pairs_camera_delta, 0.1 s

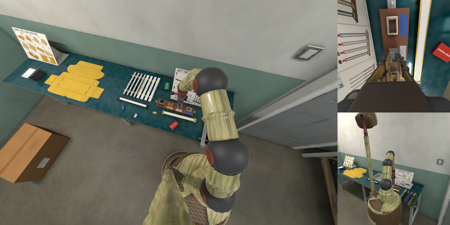R 105 -66 1044, 1 40 92, -29 88 -38, 19. Base. Head 31 66. Camera 1723, 0 -40 -92

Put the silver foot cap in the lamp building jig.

position x=+0 y=+2 z=+6 grip=-9
